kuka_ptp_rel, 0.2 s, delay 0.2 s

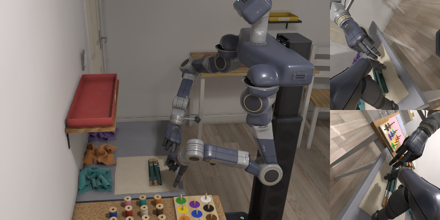R joints 57 64 -123 113 45 -31 -23, 367 -58 46, 36 0 -93, 0 100 0, 91, tips 15 -5 124, 23 100 126, 7 102 125, -10 40 66, -21 39 59. L joints -38 -10 39 114 43 -84 -92, 365 119 48, 36 1 -93, 0 100 0, 90, tips 15 6 124, 24 -100 126, 6 -97 125, -10 -40 66, -22 -39 60. Torso joints 580. Base. Camera 508 1289 942, -8 -89 -44, -100 9 0

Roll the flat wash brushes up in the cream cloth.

R: PTP_REL {A1 -1.88, A2 2.34, A3 -0.23, A4 -1.52, A5 6.36, A6 1.59, A7 -1.80}
R: GRIP(57.1)
R: SET_thumb({thumb_x 0.1, thumb_y 5.2, thumb_z -0.3})
R: SET_index({index_x -0.7, index_y -6.6, index_z 0.0})
R: SET_middle({middle_x 0.0, middle_y -7.3, middle_z -0.3})
L: PTP_REL {A1 0.22, A2 2.34, A3 0.79, A4 -1.46, A5 -1.28, A6 -3.35, A7 0.68}
L: GRIP(60.0)
L: SET_thumb({thumb_x 0.0, thumb_y -1.3, thumb_z 0.1})
L: SET_index({index_x -0.2, index_y 8.5, index_z 0.3})
L: SET_middle({middle_x 0.0, middle_y 0.2, middle_z -0.2})
